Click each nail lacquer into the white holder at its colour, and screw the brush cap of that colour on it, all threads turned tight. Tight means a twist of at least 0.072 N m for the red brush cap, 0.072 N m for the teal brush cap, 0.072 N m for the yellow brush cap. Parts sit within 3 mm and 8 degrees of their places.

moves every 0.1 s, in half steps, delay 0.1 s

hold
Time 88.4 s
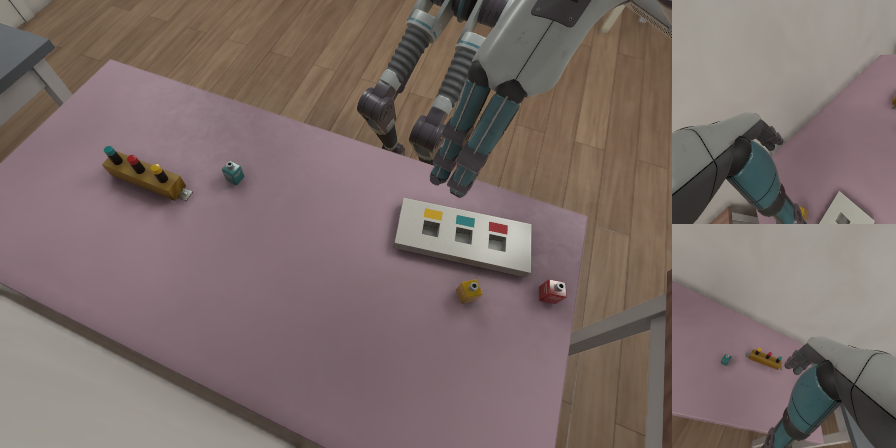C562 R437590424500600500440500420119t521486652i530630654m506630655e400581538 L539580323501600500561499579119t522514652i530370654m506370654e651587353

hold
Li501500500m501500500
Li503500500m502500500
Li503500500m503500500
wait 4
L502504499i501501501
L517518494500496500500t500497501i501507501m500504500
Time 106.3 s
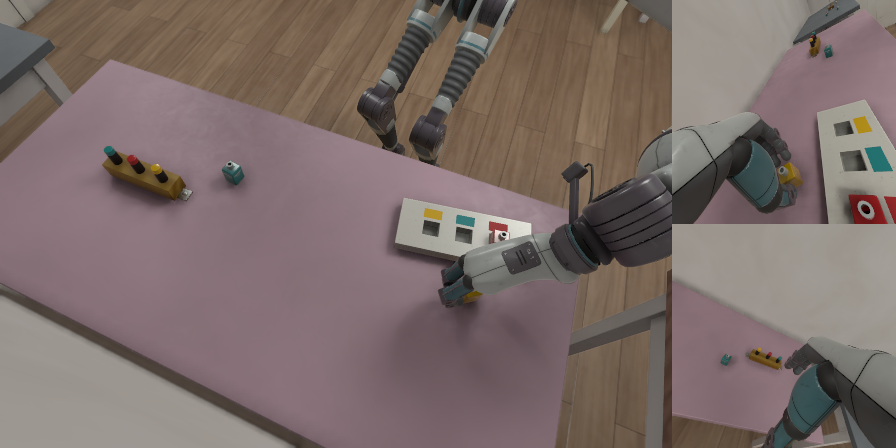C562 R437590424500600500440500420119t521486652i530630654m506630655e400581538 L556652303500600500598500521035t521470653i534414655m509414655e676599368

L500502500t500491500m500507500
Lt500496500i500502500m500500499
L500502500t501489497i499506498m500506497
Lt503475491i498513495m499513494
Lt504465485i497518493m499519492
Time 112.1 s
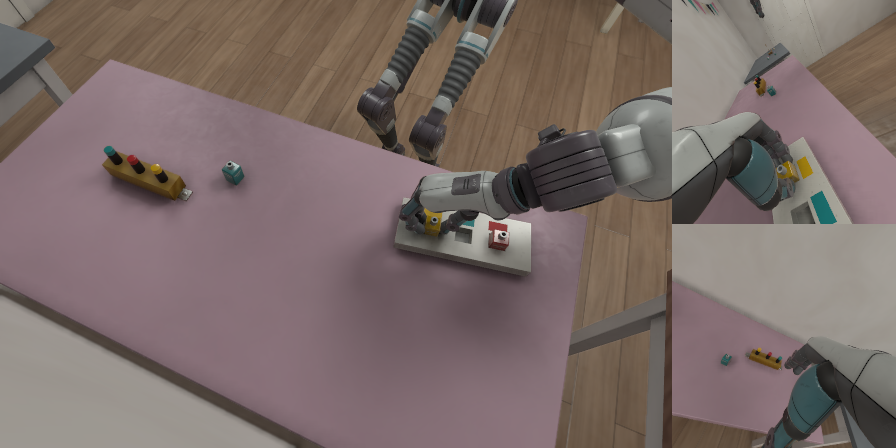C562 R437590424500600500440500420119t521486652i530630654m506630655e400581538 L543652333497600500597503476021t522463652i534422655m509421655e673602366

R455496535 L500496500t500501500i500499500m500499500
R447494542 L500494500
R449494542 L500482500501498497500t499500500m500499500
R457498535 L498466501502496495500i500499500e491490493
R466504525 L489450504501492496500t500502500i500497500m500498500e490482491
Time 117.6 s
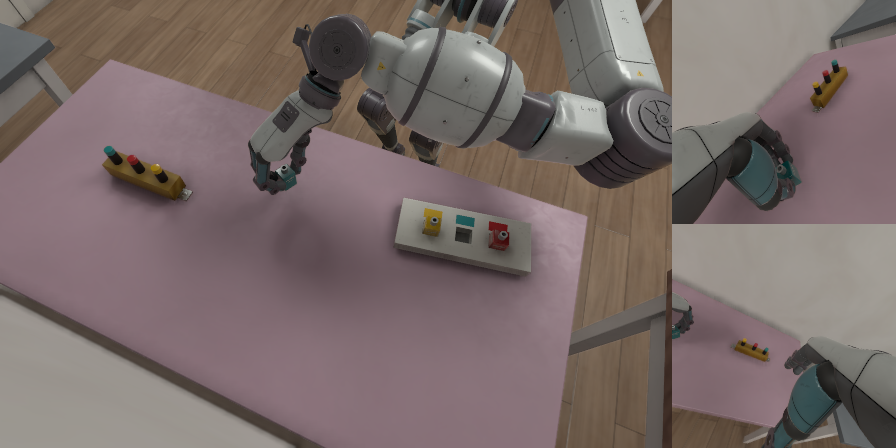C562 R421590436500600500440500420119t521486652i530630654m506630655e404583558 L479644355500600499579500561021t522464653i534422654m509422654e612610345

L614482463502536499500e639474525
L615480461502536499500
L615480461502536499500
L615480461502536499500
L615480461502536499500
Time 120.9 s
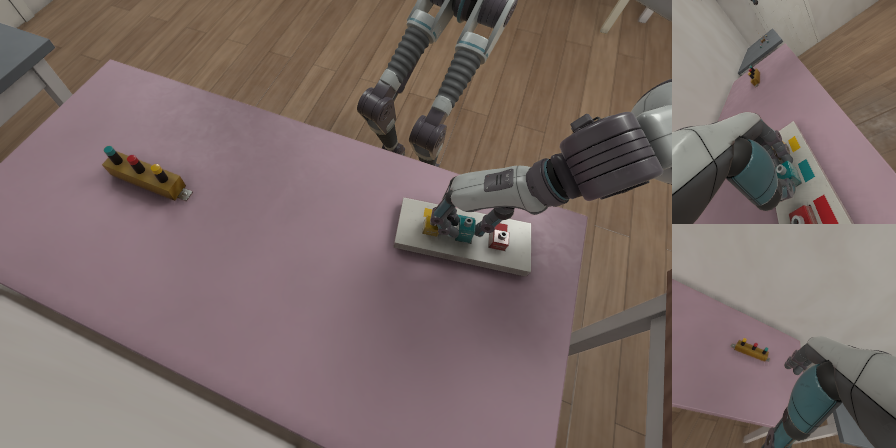C562 R421590436500600500440500420119t521486652i530630654m506630655e404584557 L557649330504600495597494476021t521464653i534422654m509422654e680596371

L504504494510500505500
hold
hold
L500500500
L500506500
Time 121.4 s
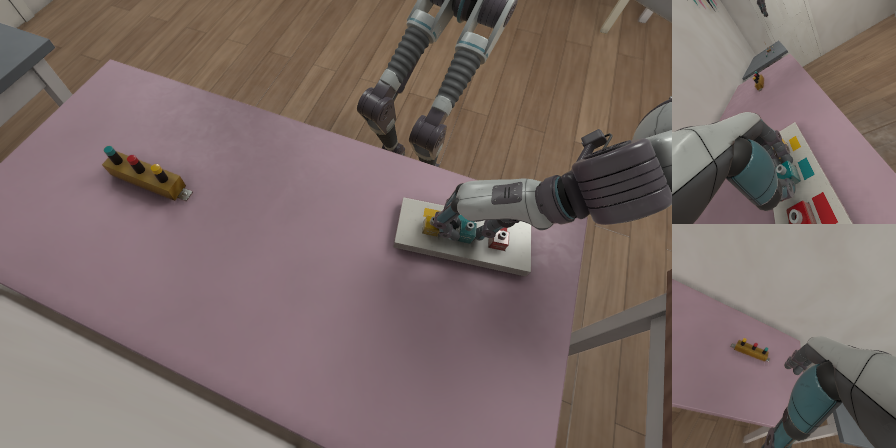C562 R421590436500600500440500420119t521486652i530630654m506630655e403584557 L558650330500600502597500476021t521464653i534422654m509422654e681597371

L500512500
L500520500t505464486i496519493
L500530500
L500536500
L500542500
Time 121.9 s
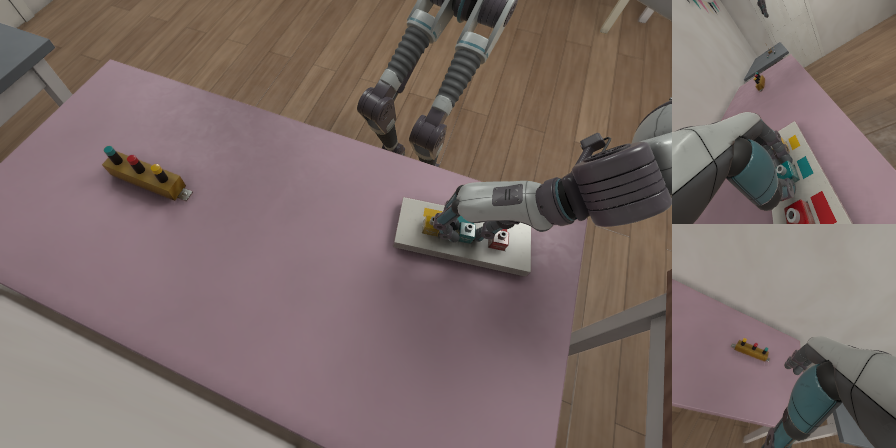C562 R421589437500600500440500420119t521486652i530630654m506630655e404584557 L558652330498600502597503477021t522464653i533422654m509423654e681597372

hold
hold
L499532498
L499520498
L501510497
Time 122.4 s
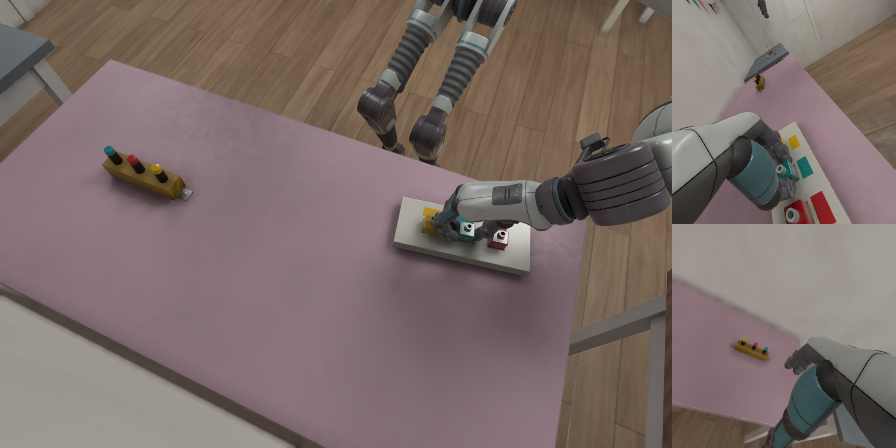C562 R421589437500600500440500420119t521486652i530630654m506630655e404584557 L557652330498600502597503476021t522464653i533422654m509423654e681597372

L501502497
L499500498
hold
hold
L500516500e497496497
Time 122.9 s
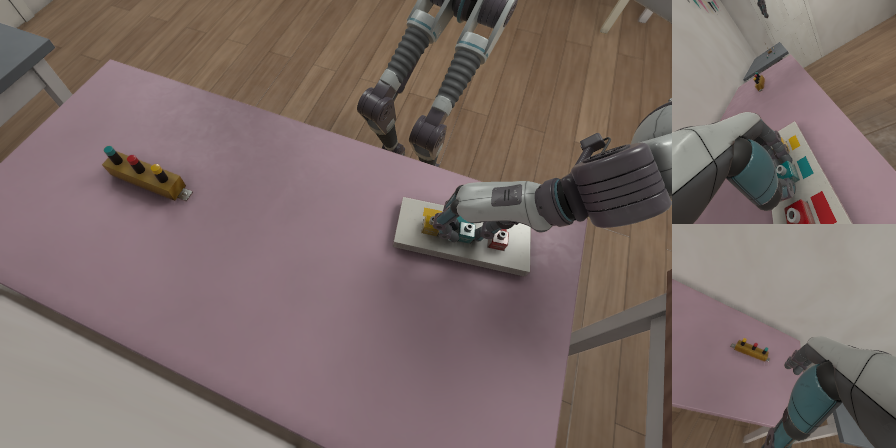C562 R421590436500600500440500420119t521486652i530630654m506630655e403584557 L557652329499600502597502476021t522464653i533422654m509423654e681598372

L500530500
L502542499
L502550499
L501552497
L501550497
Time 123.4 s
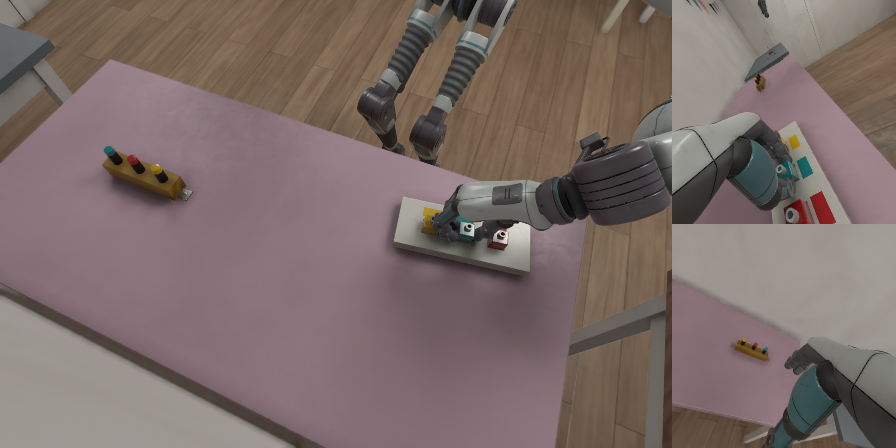C562 R421589438500600499440499420119t521486652i530630654m506630655e404584558 L557652330498600501597503477021t522464653i533422654m509423654e681597372

L501538497
L501526497
L501514497
L501504497
L499502498
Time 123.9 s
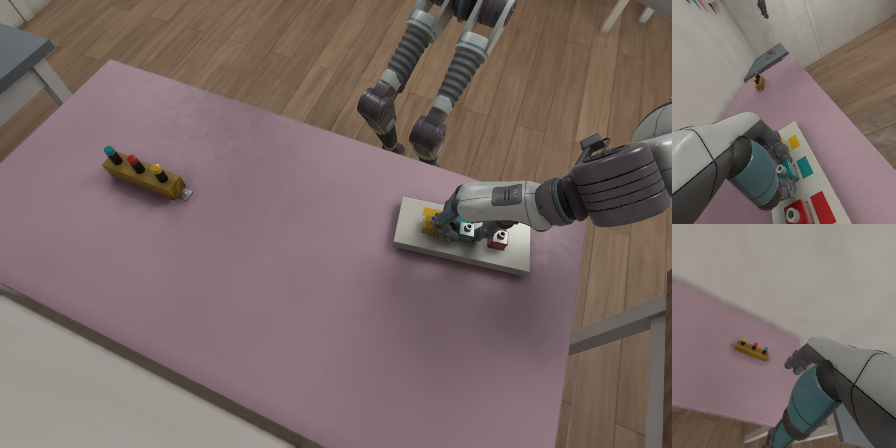C562 R421590437500600500440500420119t521486652i530630654m506630655e404584557 L557652330498600502597502476021t522464653i533422654m509423654e681597372

hold
hold
L500500500500500500500
hold
hold
hold
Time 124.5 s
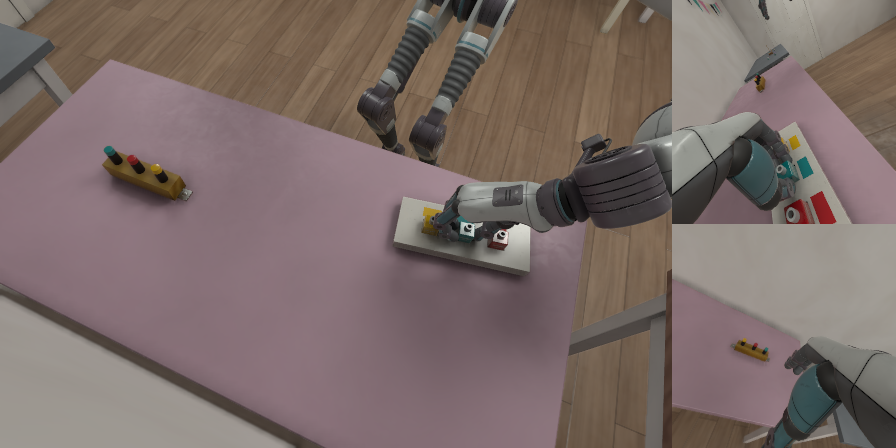C562 R421590436500600500440500420119t521486652i530630654m506630655e403584557 L557652330497600503597503476021t522464653i533422654m509423654e681597372

L500502500499502496500t502478493i499512496m500511495
L500502500498504494500t500496499i500502499m500502499
L502504499t500501500i500499500m500499500
L502504499
L503502501499502496500i499499500m500498500
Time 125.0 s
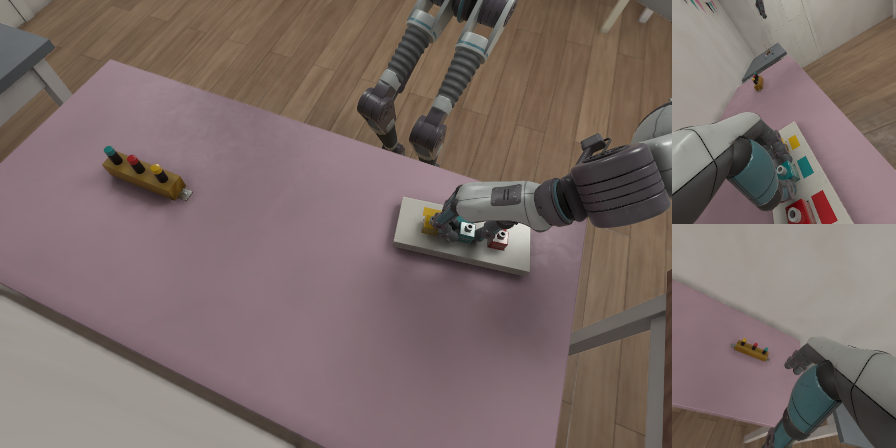C562 R421590436500600500440500420119t521486652i530630654m506630655e404584557 L557651329499600502597502475025t522466653i534420654m509422654e681597371

L503502501496500495500t500500499
L503502501496500495500t500504500i500497500m500495500
L503502501497500497500i500496500m500495500
L500504500t500503500m500495500
Lt500501500i500499500
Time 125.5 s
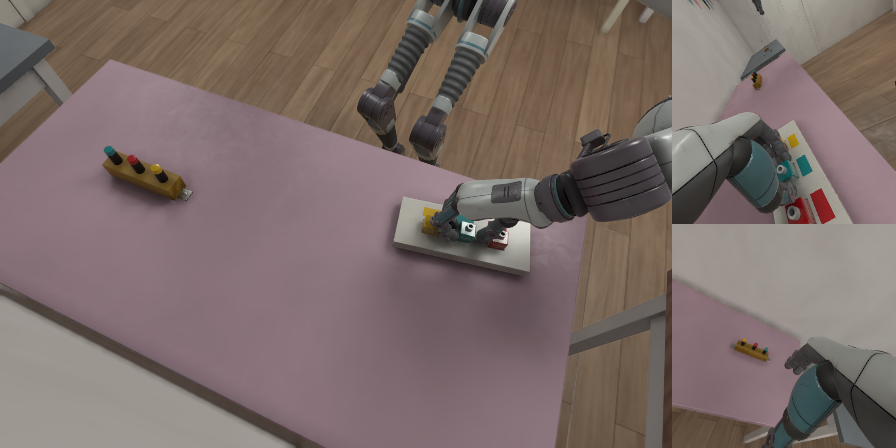C562 R421590436500600500440500420119t521486652i530630654m506630655e404584557 L558651330501600500597499475032t522469653i533416654m508419654e681597372

Lt499498500i501501500m501497500
Lt499495501i501505500m501498501
Lt499492501i500508500
Li499500500
Lt501494498i499503499m500502499
Lt502481493i498510496m500508496
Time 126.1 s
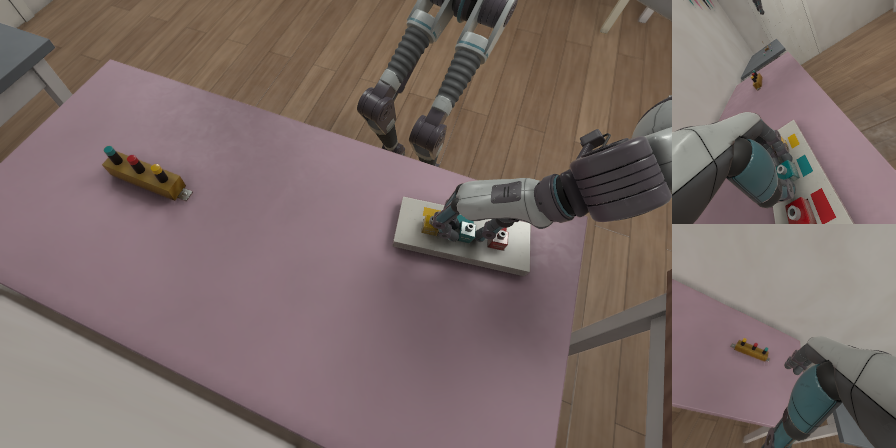C562 R421590436500600500440500420119t521486652i530630654m506630655e404584557 L558651329501600500597499475025t521464654i534418655m509419654e681597372

Lt504469487i498517494m499515493
Lt504467486i498517494m499516493
Lt504466487i498518495m499517494
hold
Li498518494
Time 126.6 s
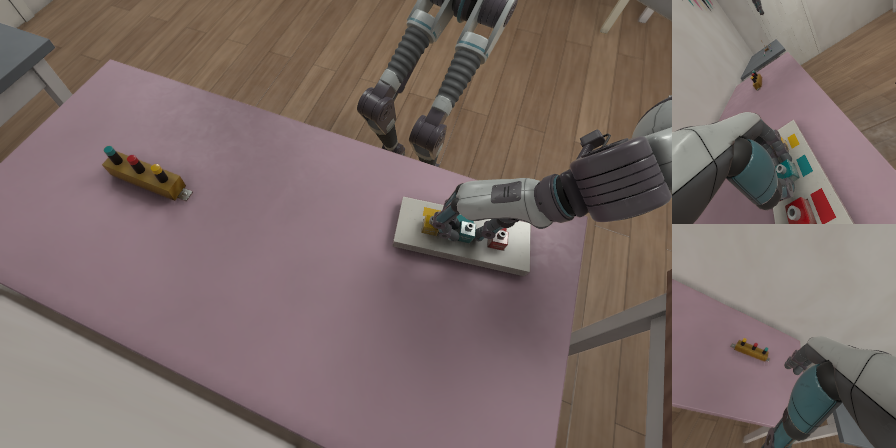C562 R421590436500600500440500420119t521486652i530630654m506630655e404584557 L558651330501600500597499475022t521462652i533420654m508420653e681597372

hold
hold
L500518500
L500532500
L501542502
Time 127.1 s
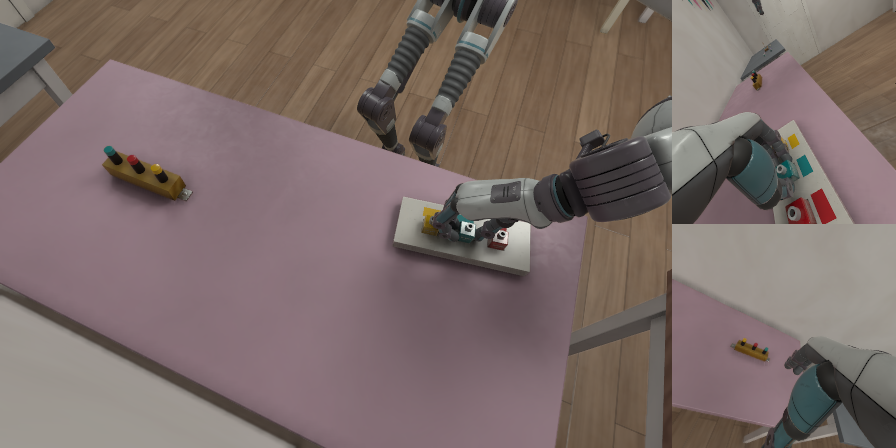C562 R421590437500600500440500420119t521486652i530630654m506630655e404584557 L558652329500600499597500475021t521463652i534421654m508421654e681597372

L502550499
L502552499
L501550497
L501538497
L501524497
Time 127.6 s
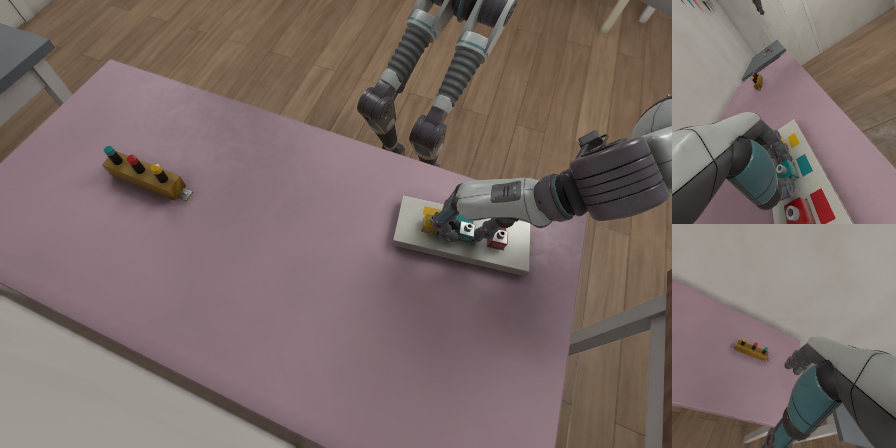C562 R421589437500600499440500420119t521486652i530630654m506630655e404584558 L558652330499600499597500475021t521462652i534421654m508421654e681597372

L501508497
L500496500
L500496500
L500496500
hold
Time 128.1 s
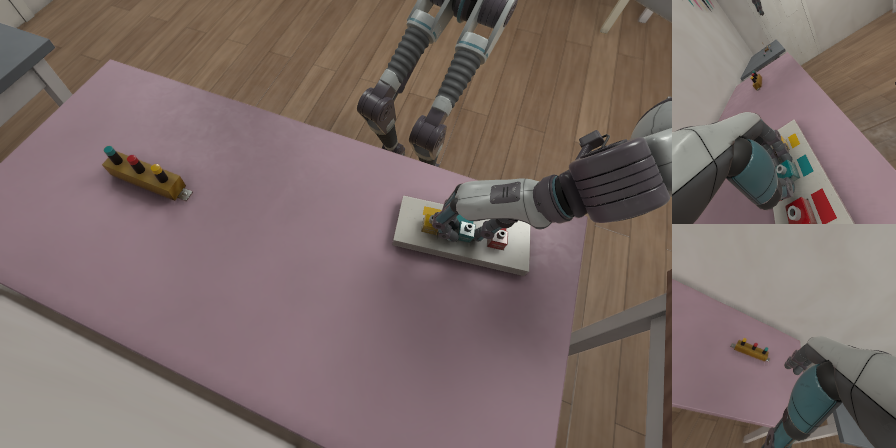C562 R421590436500600500440500420119t521486652i530630654m506630655e403584557 L558652330501600500597499475021t521462652i534420654m508421654e681597372

hold
L502500499499502498500t503474491i498513496m500513495
L502500499499504498500t501491498i499505499m500504499
Lt500501500i500499500m499500500
Lm500499500
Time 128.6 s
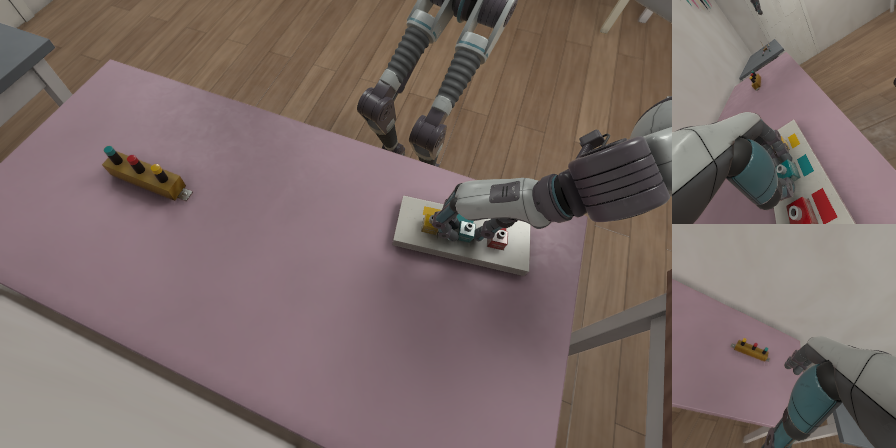C562 R421590436500600500440500420119t521486652i530630654m506630655e404584557 L558651330501600499596499474023t522463653i534420654m509420654e680597371

L501498502500500500500
L499492504501500502500t500500499i500500499m500499500
L499486504t500502500i500498500m500498500
L499480503i500498500m500497500
L501480502t500501500
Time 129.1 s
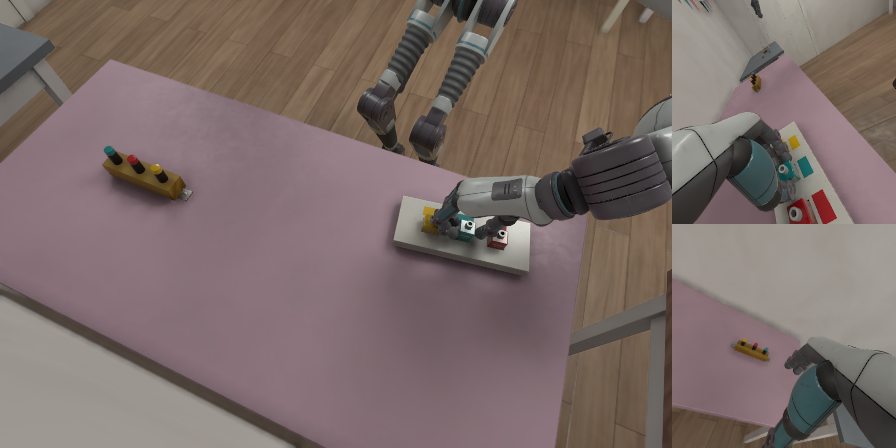C562 R421590436500600500440500420119t521486652i530630654m506630655e404584557 L558650330500600500596500473027t521465652i534417654m508418655e681597372

L500486500i500501500m500500499
Lt500501500i500501500m500501500
hold
Li500499500m501500500
Lt500501501
Lt500500501i500501501m500502500
Lt500496500i500504500m500505500
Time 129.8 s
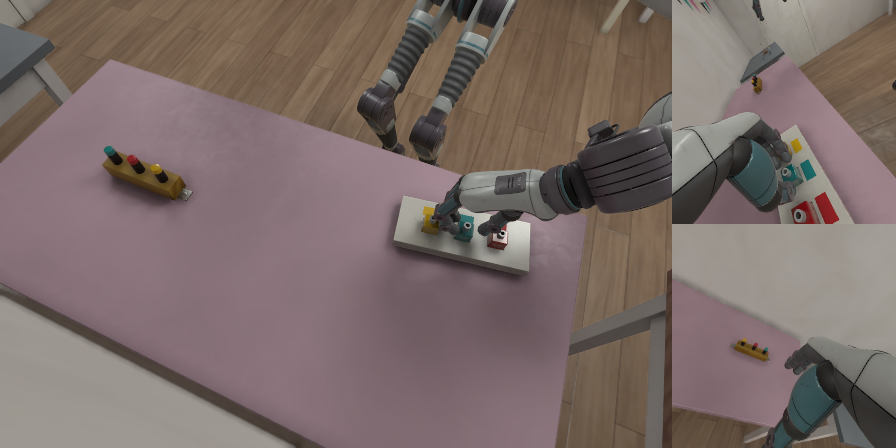C562 R421590436500600500440500420119t521486652i530630654m506630655e404584557 L558647330501600500596499473030t521467653i534416654m509417654e681597371

L500502500t500495500i500505500
L500504500t500495500i500506500m500505500
Lt500496500i500505500m500505500
Lt500496500i500505500m500505500
Lt500496500i500506500m500499500
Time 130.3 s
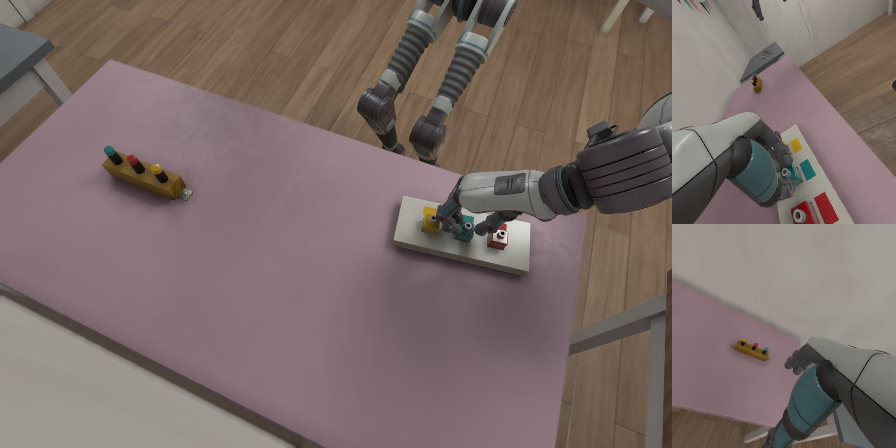C562 R421590436500600500440500420119t521486652i530630654m506630655e404584557 L558647330500600500596499473018t521462653i534423655m509423655e681597371

L502504499t500496500i500506500m500499500
Lt500496500i499507500
Lt500495500i499508499
Lt500498500i499502499
Lt501492497i499507497m500505498
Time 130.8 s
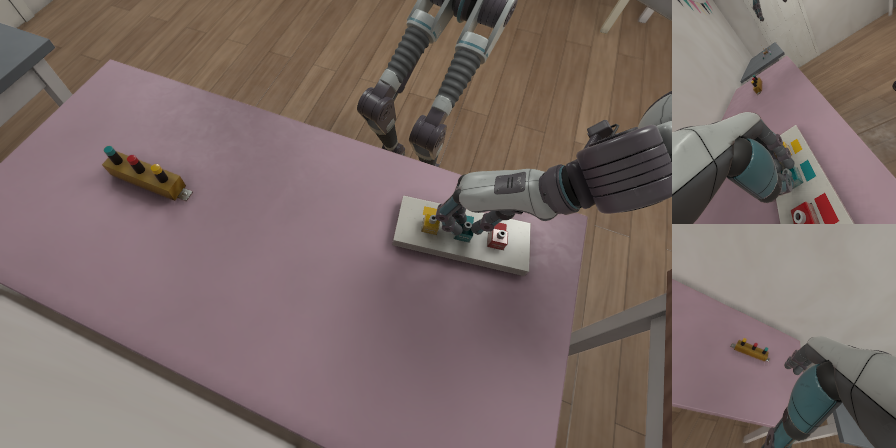C562 R421590437500600500440500420119t521486652i530630654m506630655e404584557 L558647330500600500596500473010t521457654i534429656m509423655e681597371

Lt502484494i498511496m499509496
L502504499502502499500t503476490i497516494m499513494
L504504499t503473490i496517494m499514494
Lt504474490i496517493
Lt504475490
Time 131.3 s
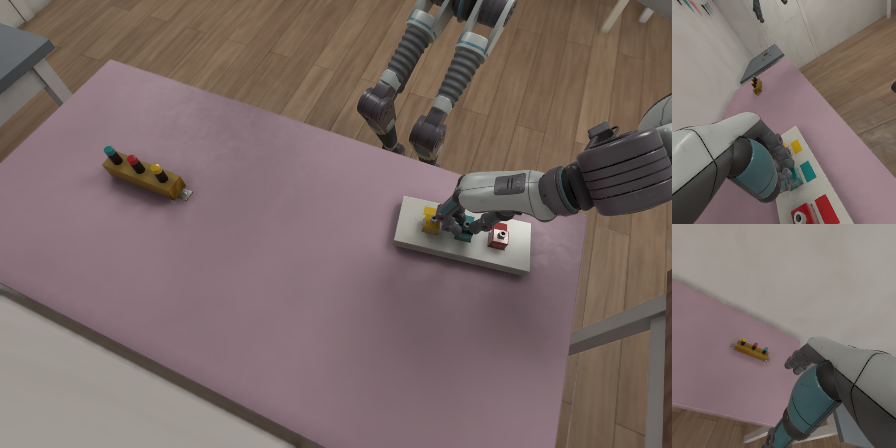C562 R421590437500600500440500420119t521486652i530630654m506630655e404584557 L558647330500600501596500473007t521453652i535428656m509423655e681597371

L503502497i496518493m499515493
hold
hold
hold
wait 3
L501502502498500501500
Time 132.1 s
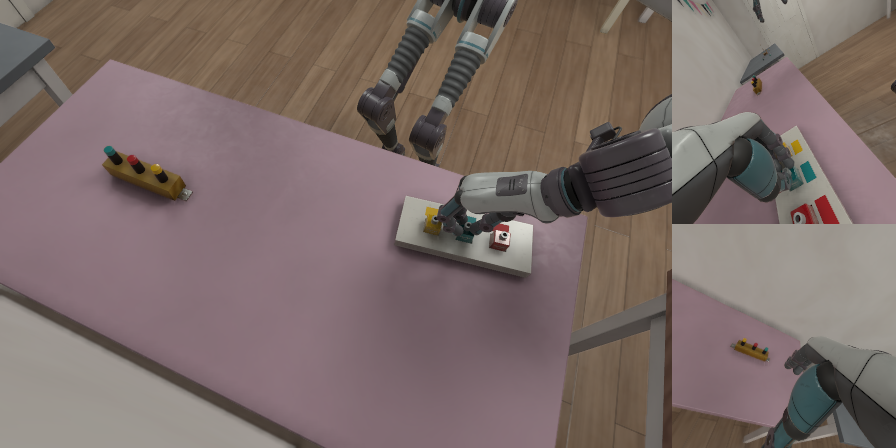C562 R421590436500600500440500420119t521486652i530630654m506630655e404584557 L558647330500600501596500473007t520453652i534428656m509423655e681597371

L501500502t504481492i497514494m499513494
L503498501497502499500t502494498i499505497m500507497
L504498499t502506501i500496499m500502499
Lt502508501i500496499m500501499
Lt501508501i499496499
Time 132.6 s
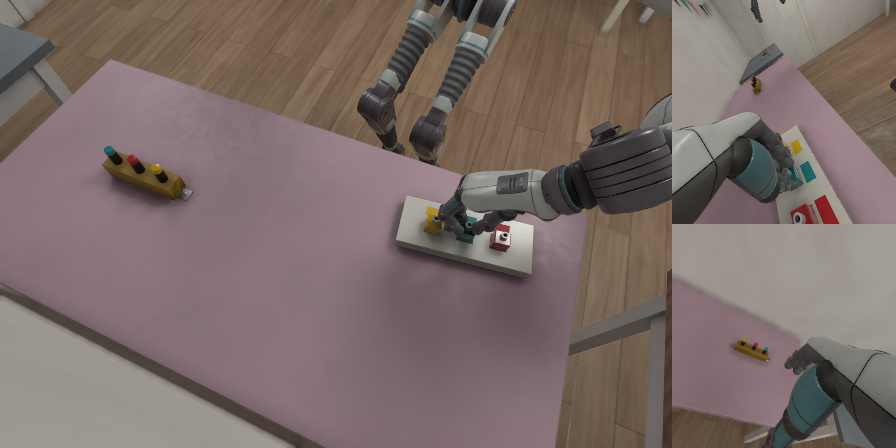C562 R421590436500600500440500420119t521486652i530630654m506630655e404584557 L559647330500600499596500472010t521455652i534427655m509423655e681596372

L500498500i500498500
Lt500501500
Lt500499500
hold
Lt500497500i500503500m500503500
L499498498503500501500t500495500i500505500m500504500
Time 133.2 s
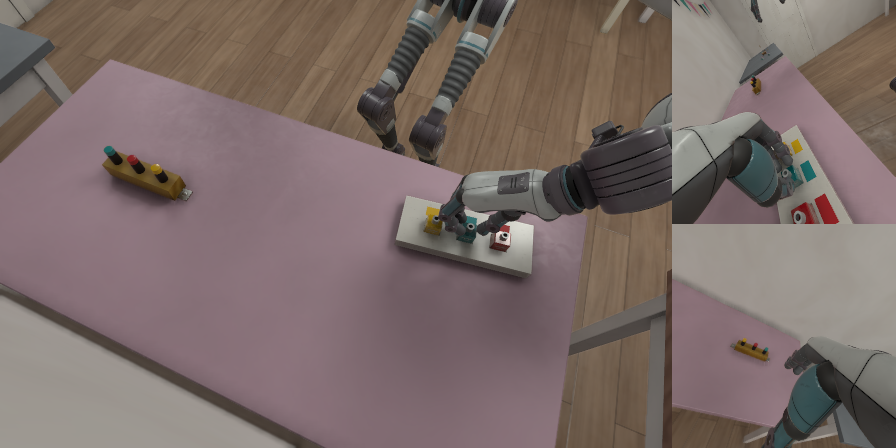C562 R421590436500600500440500420119t521486652i530630654m506630655e404584557 L559646330500600499596500472017t522461653i534423654m509423654e681596372

Lm500504500
L501498497t500496500i500505500m500504500
Lt500496500i500505500m500504500
L500500500t500496500i500505500m500504500
Lt500501500i499501500m500504500
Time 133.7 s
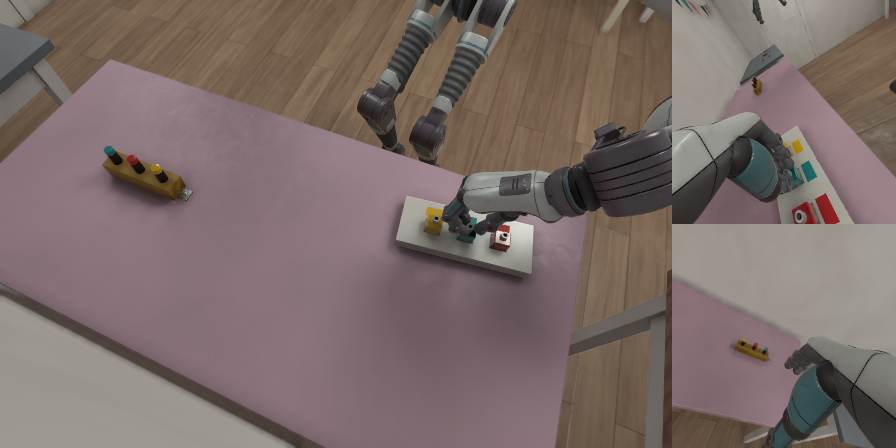C562 R421590436500600500440500420119t521486652i530630654m506630655e404584557 L559646330500600500596500472006t522456653i534430655m509430654e681596372

Lm500504501
Lt500493498i499504499m500501499
L500506500t502481494i498510497m500505496
L500512500t503472490i497514495m499510494
L500516500t504472489i497515494m499510495
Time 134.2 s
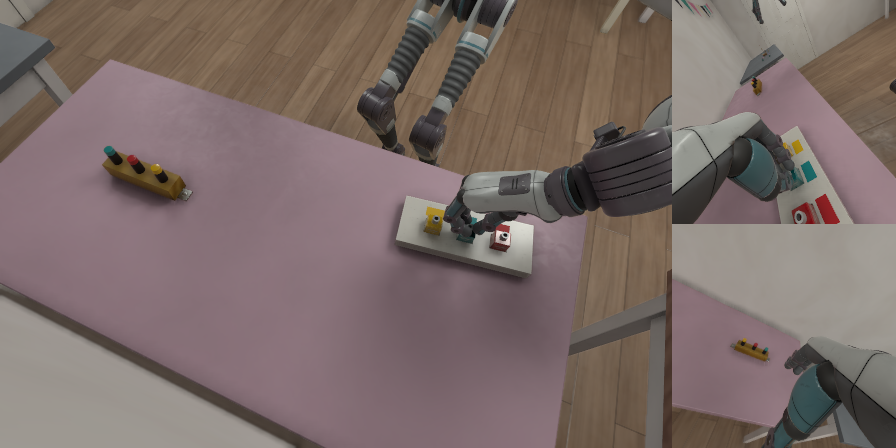C562 R421590436500600500440500420119t521486652i530630654m506630655e404584557 L559646330500600500596500472000t521453653i534432655m509434653e681596372

L500520500t504473489m499510495
L499526498
L497530499m500502499
L497530497t504477490i497512495m500503499
hold
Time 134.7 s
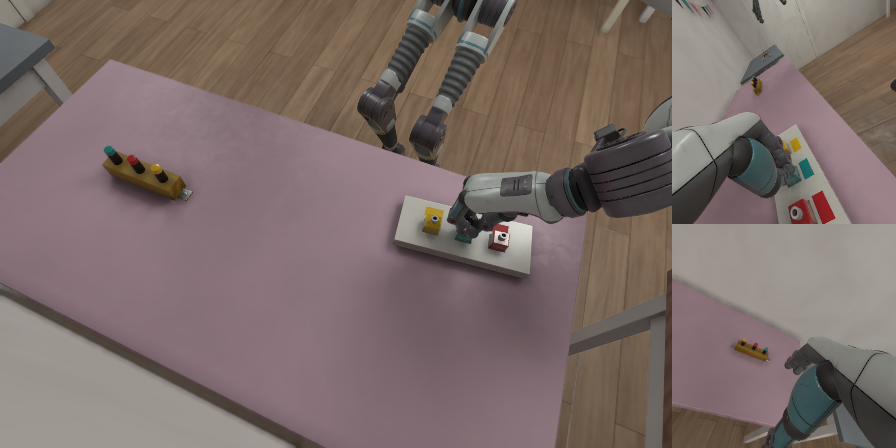C562 R421589437500600500440500420119t521486652i530630654m506630655e404584557 L560647330499600500596501472000t521445651i531445650m508442649e682597372

L496524501i499503499
hold
hold
L498508501t504479491
L498490501
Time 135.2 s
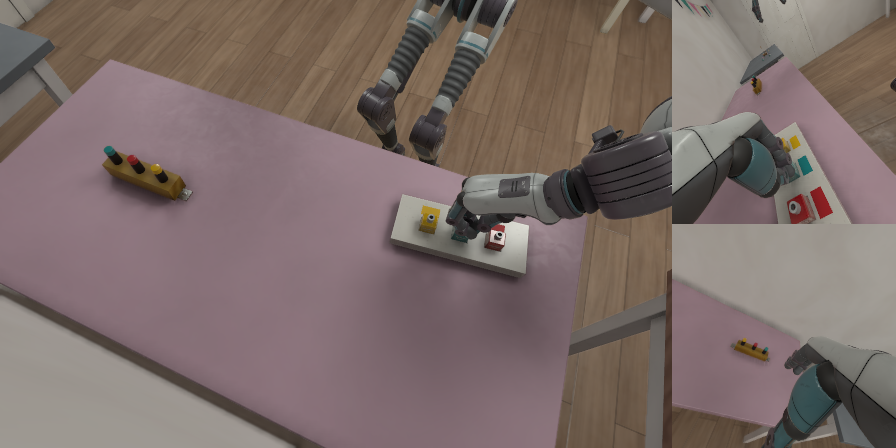C562 R421589437500600500440500420119t521486652i530630654m506630655e404584557 L559648330499600500596501472000t521445650i532444650m508442649e681597372

L498470501i498505498
L500454500
L500464500t504480491
Li498507497
hold
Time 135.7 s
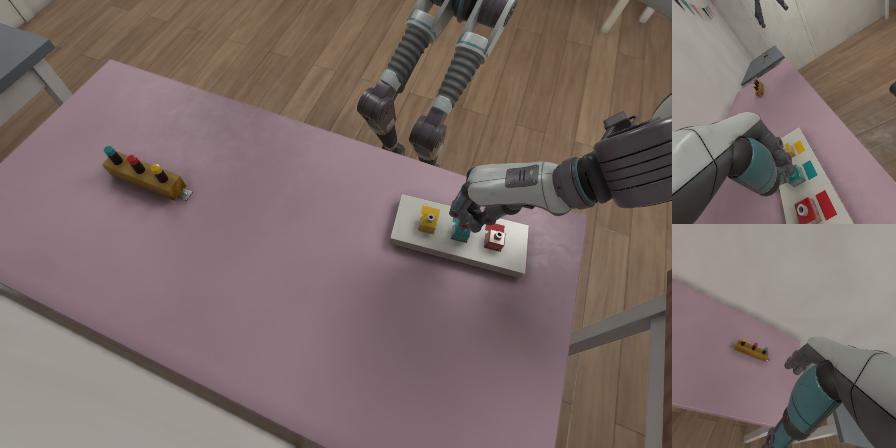C562 R421589437500600500440500420119t521486652i530630654m506630655e403584557 L559640330500600500596500472000t521443651i532441652m508441650e681596372

hold
Lt504480491m499505499
Lt503486494i498504498m499502500
L489494504500496500500t503490495i500501499m499499501
L465486508500494500500t502505499i502491502m500489504
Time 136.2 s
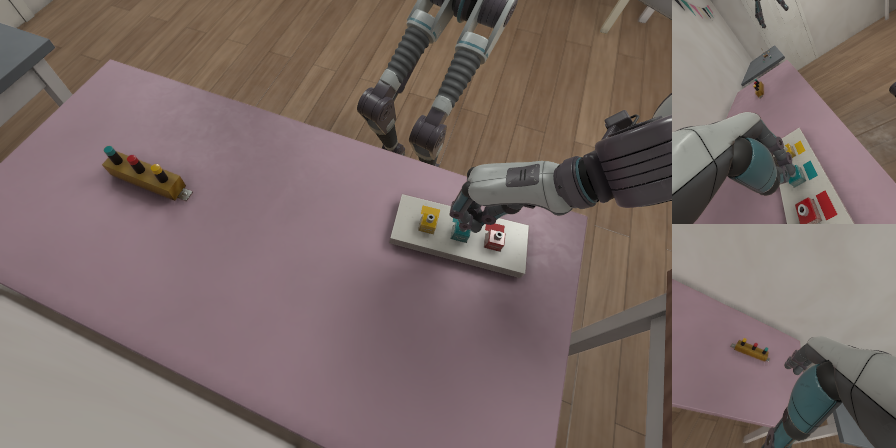C562 R421590436500600500440500420119t521486652i530630654m506630655e404584557 L559640329500600500596500472000t520443651i533441652m507441650e681596371

L431482516499490498500t500522501i503479503m500478505
L399486526500486500500t499528503i503476504m499478505e440520458
L377492531500482500500t499522503i502482502m501481504e425522451
L372496533498480501500i499492500m501492501e413524448
L372498533498480501500e405524449
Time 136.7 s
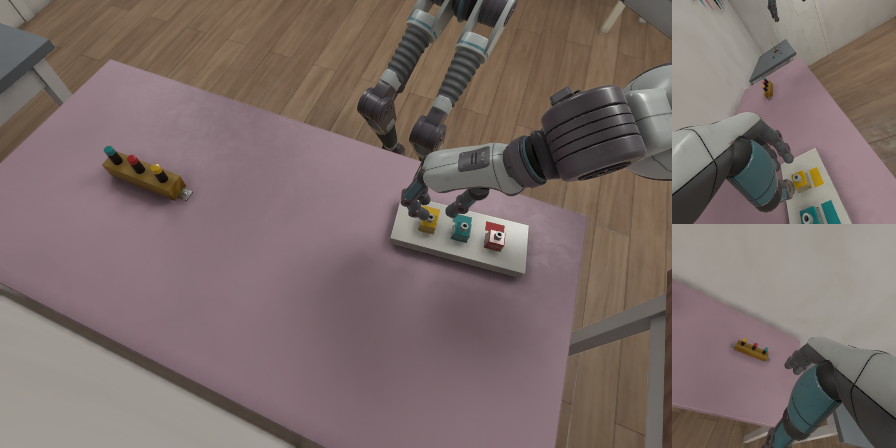C562 R421589436500600500440500420119t521486652i530630654m506630655e404583557 L539637334501600501598499483029t520467652i537417656m507417655e668600363

L372498533499482503500t501500500i498500499m501500499e405520454
L371498532499482503500e397516456
L371498532501482502500e388516460
L372498533501482502500e383514465
L372498533498482501500t500499501i499501500m501501500e381510471
